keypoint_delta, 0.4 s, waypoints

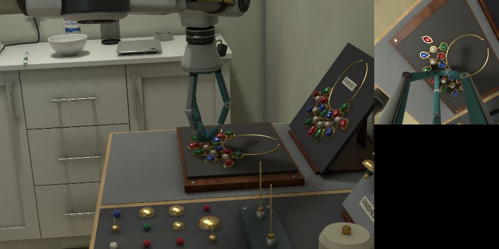R 18 445 1234, 1 100 0, 44 0 -90, 0, tips 0 -4 199, 4 4 199, -5 3 199. Base. Camera 489, -1 32 95, 100 4 0

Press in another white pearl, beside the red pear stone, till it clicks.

R502492503498500499498500499t500507497i491494497m509495497 B500500500
